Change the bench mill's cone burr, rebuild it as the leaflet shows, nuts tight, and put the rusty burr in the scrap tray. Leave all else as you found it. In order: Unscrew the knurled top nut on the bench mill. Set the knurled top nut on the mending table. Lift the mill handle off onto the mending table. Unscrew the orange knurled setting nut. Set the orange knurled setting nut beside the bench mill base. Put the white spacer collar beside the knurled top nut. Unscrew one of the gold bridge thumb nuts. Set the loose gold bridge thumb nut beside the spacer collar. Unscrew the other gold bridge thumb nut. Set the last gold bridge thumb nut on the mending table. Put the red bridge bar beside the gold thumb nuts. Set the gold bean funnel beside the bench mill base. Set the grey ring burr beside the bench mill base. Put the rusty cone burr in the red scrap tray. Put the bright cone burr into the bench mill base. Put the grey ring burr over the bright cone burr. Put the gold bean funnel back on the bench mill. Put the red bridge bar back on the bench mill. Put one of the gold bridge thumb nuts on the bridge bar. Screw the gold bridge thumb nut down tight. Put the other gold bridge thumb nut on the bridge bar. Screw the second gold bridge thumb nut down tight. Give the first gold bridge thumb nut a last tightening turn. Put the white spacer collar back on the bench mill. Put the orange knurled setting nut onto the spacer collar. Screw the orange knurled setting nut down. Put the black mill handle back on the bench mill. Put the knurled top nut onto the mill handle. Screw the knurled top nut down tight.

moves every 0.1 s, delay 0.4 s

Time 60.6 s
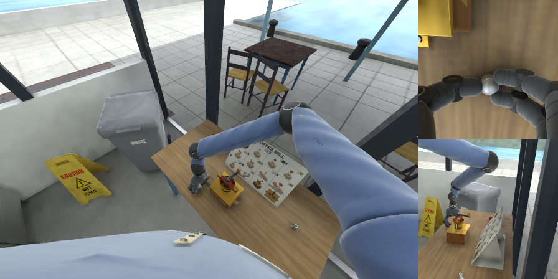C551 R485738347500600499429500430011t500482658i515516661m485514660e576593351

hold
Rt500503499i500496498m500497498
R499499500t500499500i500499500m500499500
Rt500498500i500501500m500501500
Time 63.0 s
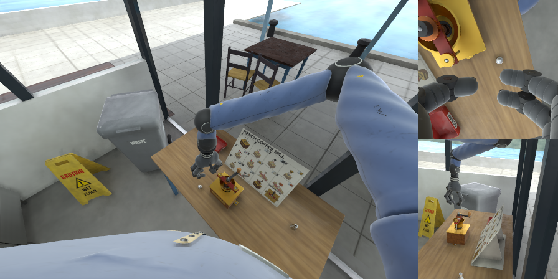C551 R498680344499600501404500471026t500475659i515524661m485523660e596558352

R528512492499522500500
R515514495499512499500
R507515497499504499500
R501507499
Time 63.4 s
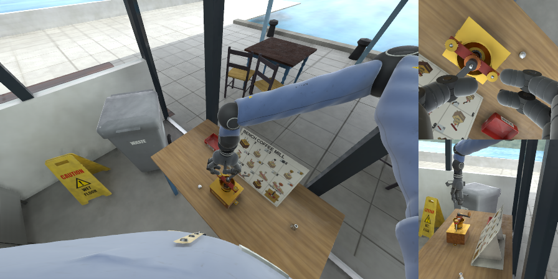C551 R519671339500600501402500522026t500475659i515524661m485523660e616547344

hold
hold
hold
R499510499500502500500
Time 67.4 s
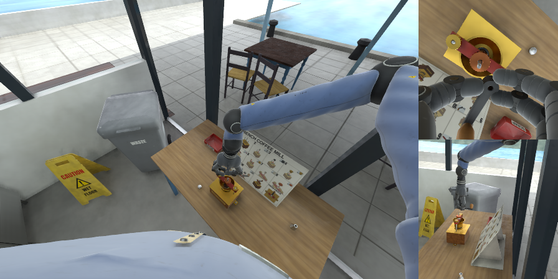C551 R521682345500600500401500515009t500483658i515515660m485514660e619553343

R476540535502472500500e462517512
R479544531502472501500e466522509
R481549526502474501500e467526507
R486550520502482501500
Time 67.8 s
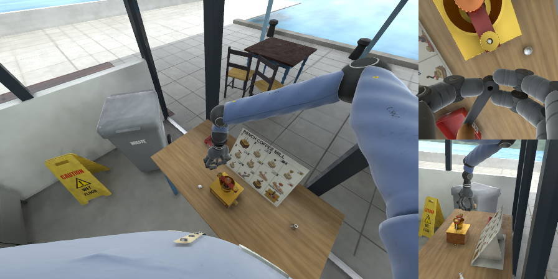C551 R510694363500600498406500467009t500483658i515515660m485514660e605557349

R490549514502491500500
R494545508
R497540503e489530497
R498533500
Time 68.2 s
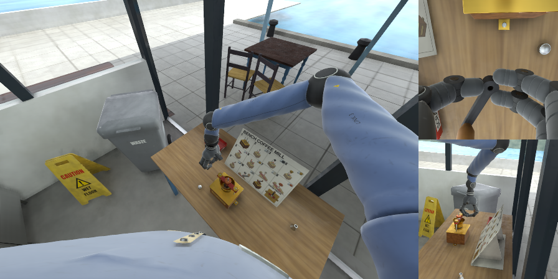C551 R502714376500600499425499434009t500483658i515515660m485514660e589566353

R500526499e500527494
R500517499e505526493
R500511498e507521493
R500505499e504512496
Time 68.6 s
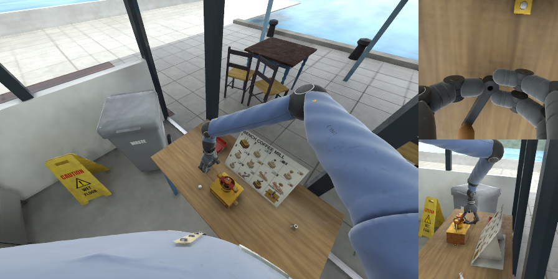C551 R500732379501600499428500430009t500483658i515515660m485514660e581579353

hold
hold
hold
Rt500505498i500495497m500495497
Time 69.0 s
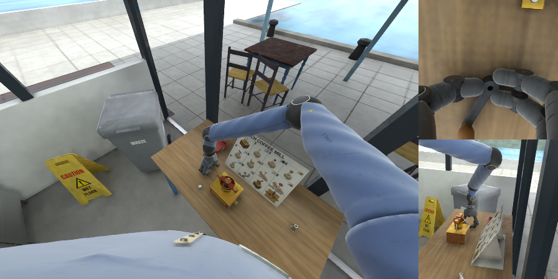C551 R500739379500600500428500430009t500483658i515515660m485514660e581588351

R499499499t500502499i500498499m500498499
Rt500499500i500501500m500501500
Rt500498500i500502500m500502500
R498498499t500497500i500503500m500503500
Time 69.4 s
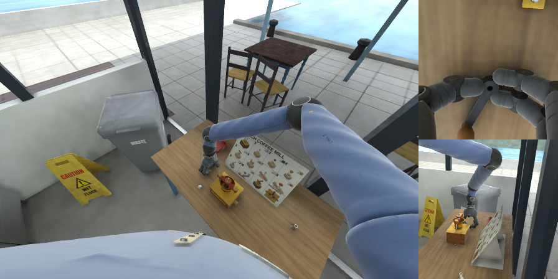C551 R500739379500600500428500430009t500483658i515515660m485514660e582589351

R498497499t500496500i500504500m500505500
R499493499t500487501i500512500m500513500
R499488499t500489501
R499478500i500508500
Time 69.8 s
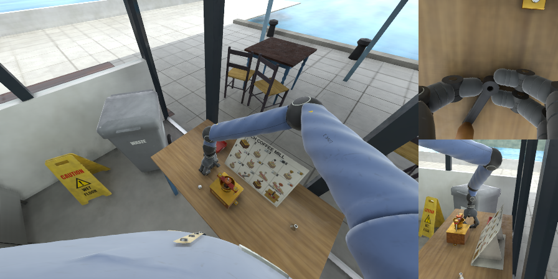C551 R500739379500600500428500430013t500481658i515517660m485516660e582589351

R499468499500501500500t500498500
R501457497500507500500e512475503
R503450494499516500500e518474501
R506444489499527500500e525477498
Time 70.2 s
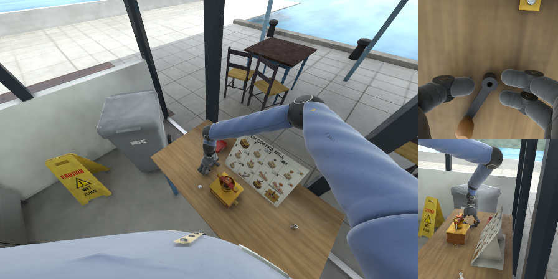C551 R500735379500600500428500430035t500470659i515527660m485527660e583587351

R509443483499536500500e531484494
R513446477499541500500e536493490
R516451473498542500500
R518458469498542499500
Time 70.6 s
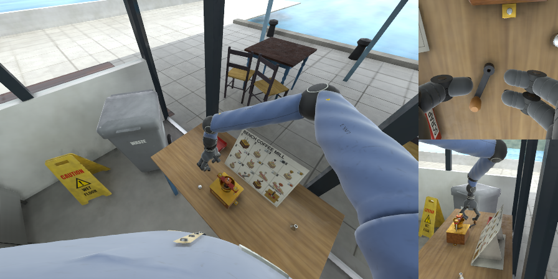C551 R501717377500600501418500443038t500469659i515529660m485529660e589578352

R519463467498542499500
R520470466498542499500e529495488
R520476466499541499500e528495488
R519481466499540499500e524489490
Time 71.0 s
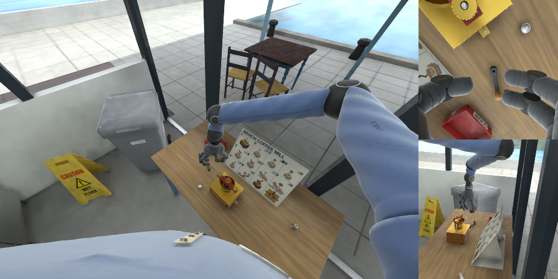C551 R506695368499600501400499497038t500469659i515529660m485529660e604572348

R518486468498540500500e520486491
R517491470498541500500e517479493
R516499471498539500500e512482494
R514509474499531500500e508483496
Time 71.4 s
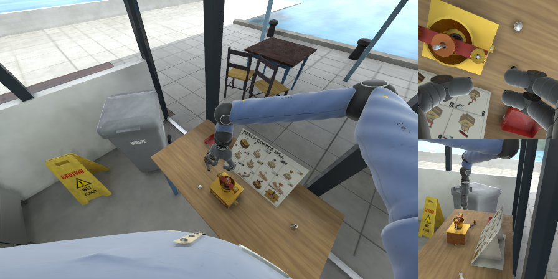C551 R515684354500600501416499554038t500469659i515529660m485529660e616570343

R511520479499521500500e506498496
R506527488499511500500
R501528495
R499523499
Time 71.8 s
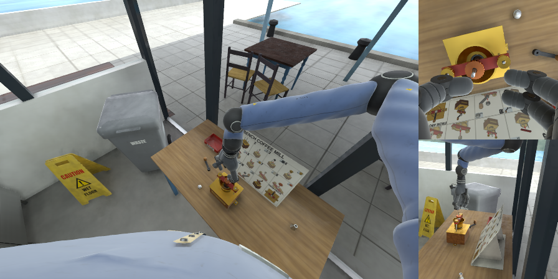C551 R522681342500600501458499591038t500469659i515529660m485529660e623562341

R499514499
hold
hold
hold
